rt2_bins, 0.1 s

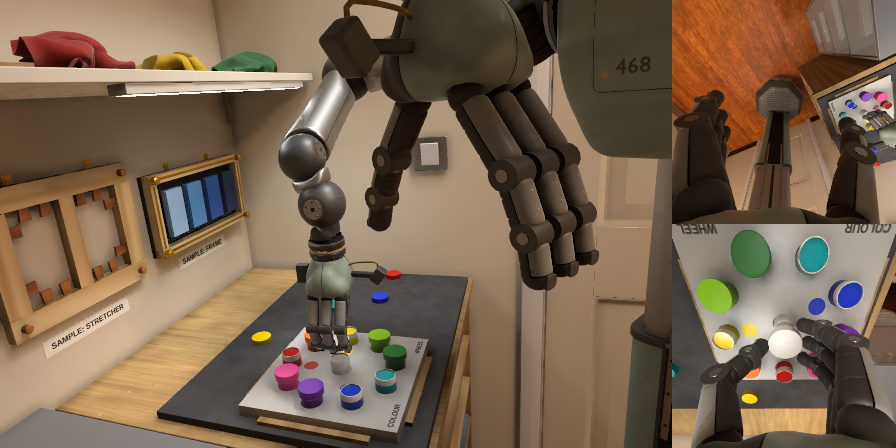R 323 -417 961, -1 1 -100, 80 60 0, 37, tips 0 -27 145, 23 23 146, 0 28 147, -23 22 146. L 485 -24 1264, 0 0 -100, 0 -100 0, 126, tips 0 76 145, 23 -74 147, 0 -74 147, -23 -74 147. Base. Camera 724 175 1357, -56 -79 -27, -80 60 -9

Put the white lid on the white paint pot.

0 128 128 128 128 127 127 210 128 127 128 128 128 128 128 128 128 128 128 128 128 128 128 128 128 128 0 128 128 128 128 128 128 128 128 128 128 128 128 128 128 128
